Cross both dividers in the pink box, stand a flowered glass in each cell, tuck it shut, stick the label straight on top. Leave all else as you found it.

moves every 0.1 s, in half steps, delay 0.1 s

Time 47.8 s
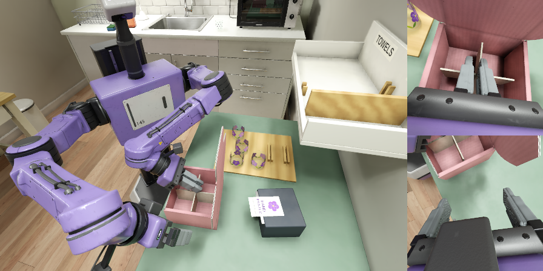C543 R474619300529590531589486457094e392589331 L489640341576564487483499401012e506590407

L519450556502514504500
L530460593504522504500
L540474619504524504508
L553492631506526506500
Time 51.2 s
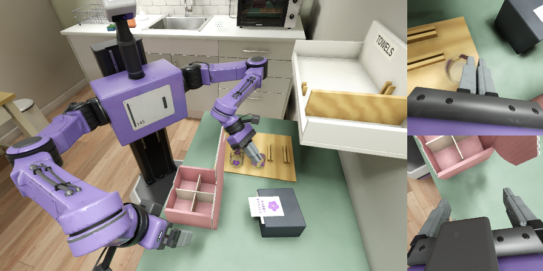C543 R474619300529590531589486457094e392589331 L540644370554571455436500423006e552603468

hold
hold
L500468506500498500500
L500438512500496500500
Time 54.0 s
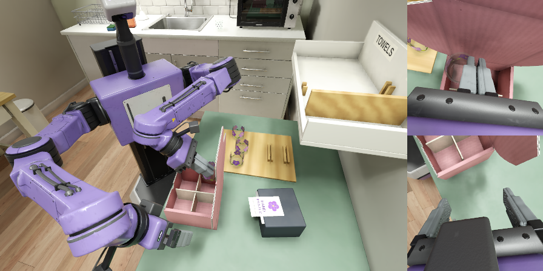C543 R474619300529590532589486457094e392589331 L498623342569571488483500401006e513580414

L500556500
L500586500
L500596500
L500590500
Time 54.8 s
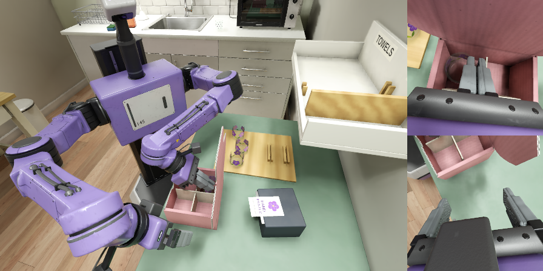C543 R474619300529590531589486457094e392589331 L498643342570571488483500401006e515591411

hold
hold
L500502500500500500510
L500500500500500500504
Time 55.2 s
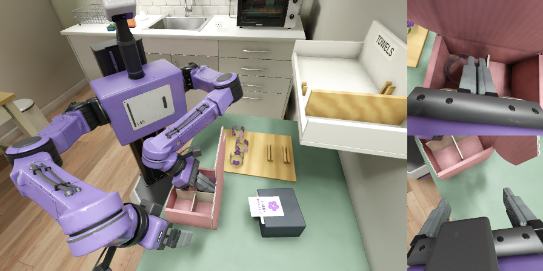C543 R474619300529590532589486457094e392589331 L498645342570571488483500401007e515593411

hold
hold
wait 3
L500474502500502500500
L498450504500506500500
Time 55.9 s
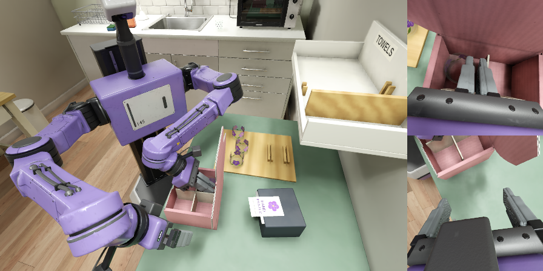C543 R474619300529590532589486457094e392589331 L498645342570571488483500401010e515593411

L494438514500518502500
L491444528502532504500
L491458544504544506500
L495468556506550508500
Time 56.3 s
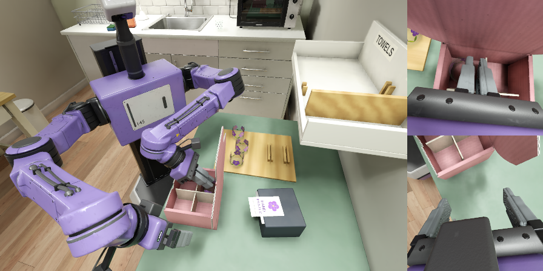C543 R474619300529590532589486457094e392589331 L497638344568571483476500403010e517589413

L499478566506552508500e583506570
L503486572506552508510e586518576
L506494576506552508500
L510502578508552508500
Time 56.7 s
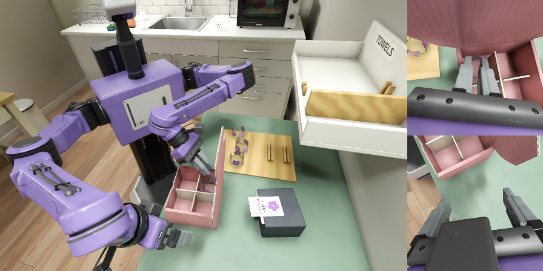C543 R474619300529590532589486457094e392589331 L497633353558575468451501413020e529588424

L512508578508552508500
L516514576508552508500
L521518570508552508500
L527520561508552508500
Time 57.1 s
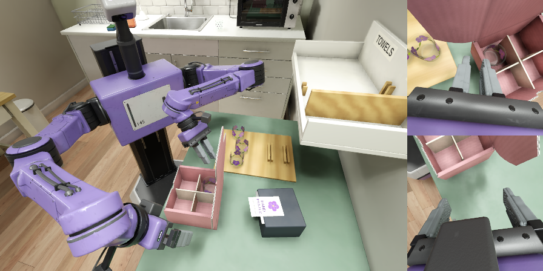C543 R474619300529590532589486457094e392589331 L498634364544578456429502430020e542593438

L535518551508552508500
L541516541506552508500
L549512531504552506500
L554508523500552506500
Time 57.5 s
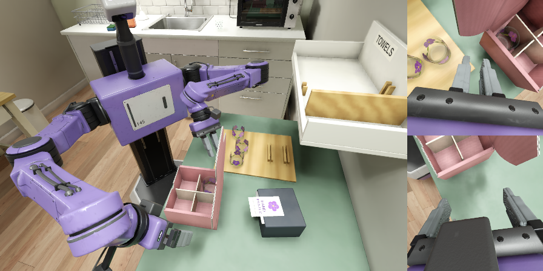C543 R474619300529590532589486457094e392589331 L503637373528582450412501453020e550602456

L558504517496552504500
L560500515492552504500
L564496515488552502500
L564494515486552500500
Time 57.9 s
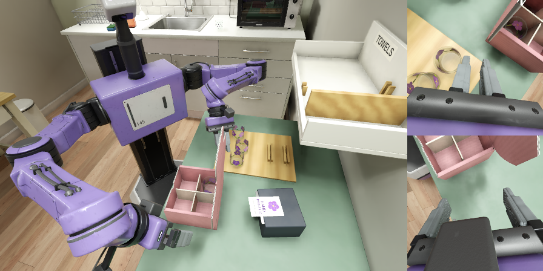C543 R474619300529590532589486457094e392589331 L511638376511582444402498479020e552608475

L566494517482550498500
L564492517480550498500
L564494519478548498500
L560494519478546498500
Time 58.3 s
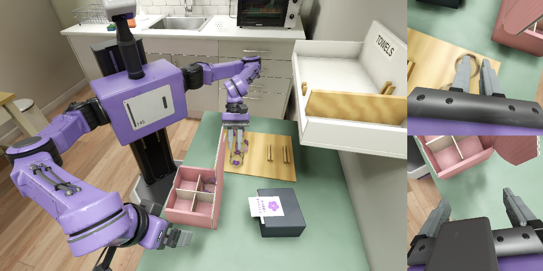C543 R474619300529590532589486457094e392589331 L521637379494577437400498506020e549610492

L544494515482534498500
hold
hold
hold
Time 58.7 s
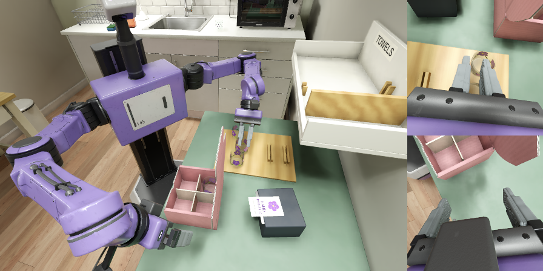C543 R474619300529590531589486457094e392589331 L529636381481571432403500526020e546610501

hold
hold
L496514488
L494528476
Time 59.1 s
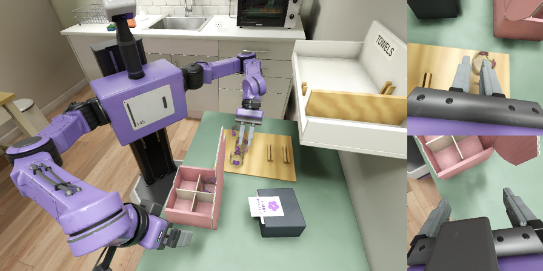C543 R474619300529590531589486457094e392589331 L529636381481570432404500527020e546610502

L489540466
L491542464
L491534472
L494522482
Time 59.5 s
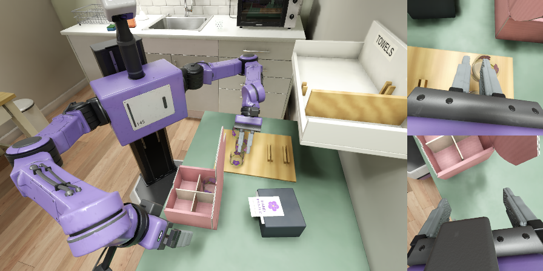C543 R474619300529590531589486457094e392589331 L528642377481570432404500527020e547611498

hold
hold
hold
L500500500502500500480
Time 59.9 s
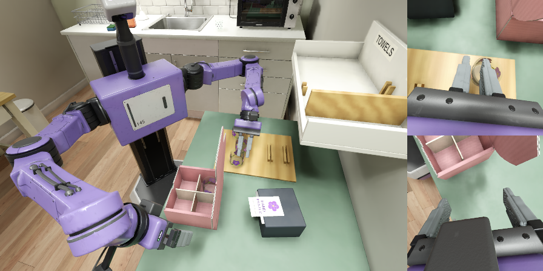C543 R474619300529590531589486457094e392589331 L527644375481570432404500527020e548612496

hold
hold
hold
hold
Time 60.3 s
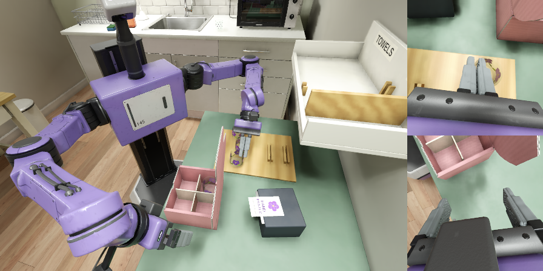C543 R474619300529590532589486457094e392589331 L527644375481571432404500527006e548612495

hold
L498470502502496500500
L494444504504490500500
L484428512510478498500
L474432521516468498500
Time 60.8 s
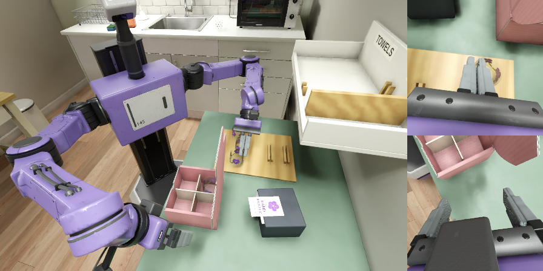C543 R474619300529590532589486457094e392589331 L527641375482572433403500526006e548611495

L461442527520458498500e511486468
L451448529520454498500e511482452
L443452525518450498500
L436456521516450496500
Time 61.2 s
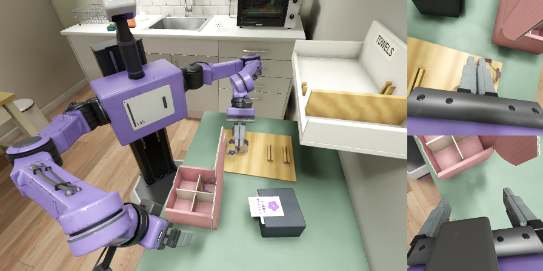C543 R474619300529590531589486457094e392589331 L522631378495578437400499507006e549609491

L432460509512448496500
L432466499508448496500
L432472485502448496500
L435480475498448494500
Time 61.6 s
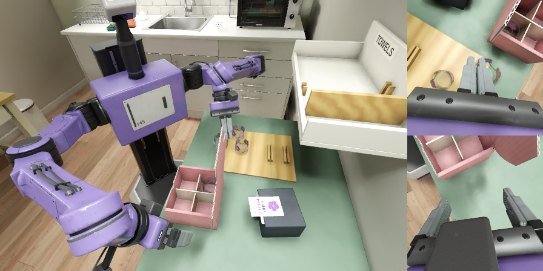C543 R474619300529590531589486457094e392589331 L512625381512582444402502481006e551603478

L443484463494448494500
L451490451492448492500
L461492439490448492500
L469496429490450492500
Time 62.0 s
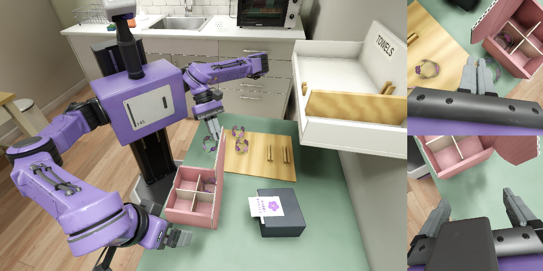C543 R474619300529590531589486457094e392589331 L503622376530581449411504454006e549594458

L474496421488450494500
L478498416488450494500
L482500412490448494500
L484502410490448494500
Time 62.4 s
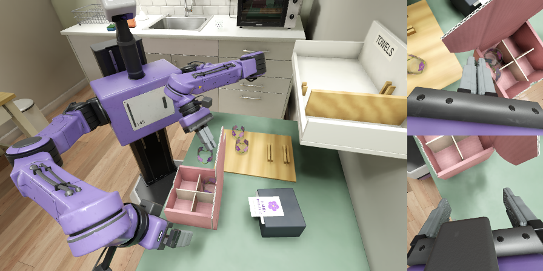C543 R474619300529590531589486457094e392589331 L499622364546577455427504432006e540586440

L486502408492448494500
L486502408492450494500
L488502410494450496500
L492504410494450496500
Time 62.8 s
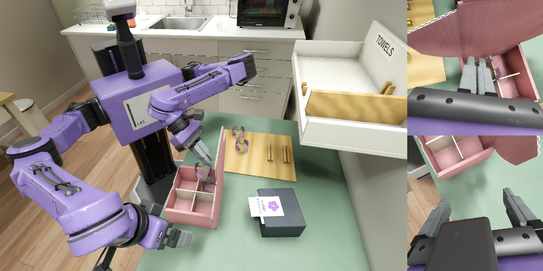C543 R474619300529590531589486457094e392589331 L497622350559573467449503414006e527581425

L496504410494448496500
L500504416494452496500
L501502438496464498500
hold
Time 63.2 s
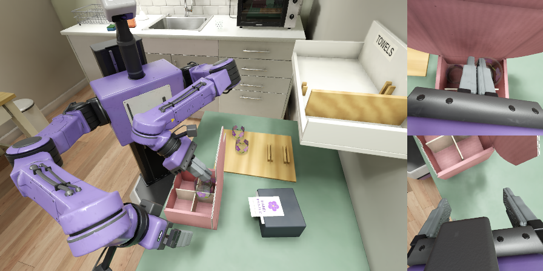C543 R474619300529590531589486457094e392589331 L496623337568571483474501403006e510581412

hold
hold
hold
hold
